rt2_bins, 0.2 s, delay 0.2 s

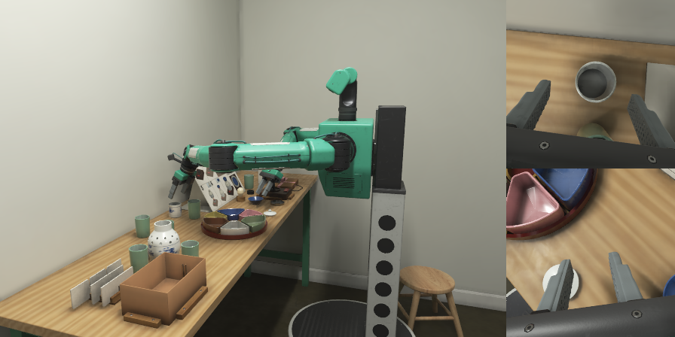R 437 -34 96, 37 48 -80, 80 -61 0, 40. L 778 152 116, 46 -5 -89, -11 -99 0, 86. Base. Camera -59 1612 559, 30 -93 -20, -95 -31 -1

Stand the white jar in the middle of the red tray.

0 128 128 128 128 128 128 163 130 127 122 128 128 127 56 128 128 128
